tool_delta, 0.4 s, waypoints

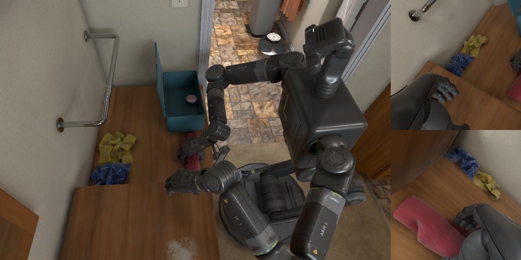R 18 1000 582, 0 100 1, -100 0 -8, 66, tips 15 6 124, 21 87 125, 4 87 126, -13 87 122, -27 86 110. L -5 798 357, 0 100 0, 92 0 -38, 55, tips 15 -12 124, 21 -82 125, 4 -82 125, -12 -82 121, -27 -84 109. Base. Camera 1021, 3 80 60, 100 -3 0

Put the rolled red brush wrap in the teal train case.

R497499507499501502499t500500500i500500500m500500500r500500500l499503499 L500500500500500500499t500500500i500499500r500500500l500500500 B500500500
